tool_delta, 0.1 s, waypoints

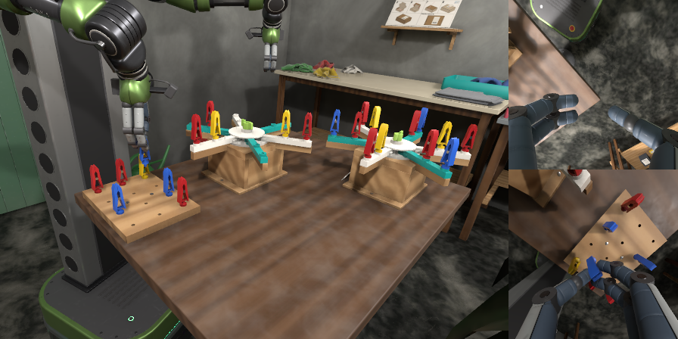R -233 246 643, 0 100 -3, 5 -3 -100, 0, tips 0 -9 144, 12 13 147, -12 3 144. L 57 148 1130, 0 100 0, -1 0 100, 37, tips 0 28 130, 12 -27 131, -12 -26 131. Base. Camera 354, 2 42 91, 100 -5 0

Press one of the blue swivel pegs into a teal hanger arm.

R530445463498500535499t500507497i500488496m500498499 L500500500500500501501t500500500i500500500m500500500 B500500500
